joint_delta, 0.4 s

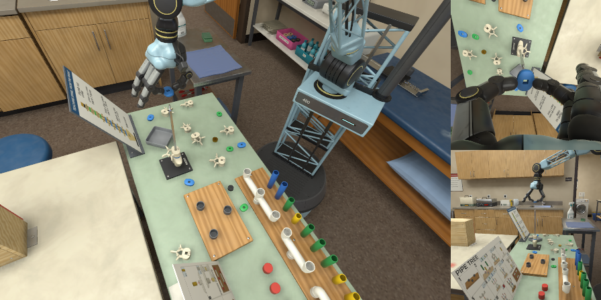R joints 12 31 -29 82 18 65 -28, 703 -388 442, 10 -3 -99, 95 -28 10, 26, tips 0 -27 158, 30 104 172, 0 22 160, -30 100 174. Torso joints 502. Base. Camera 1106 129 934, -53 -34 -78, -62 78 8

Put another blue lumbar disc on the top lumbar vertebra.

R504515508528509458496485t500502499i500500500m500495498
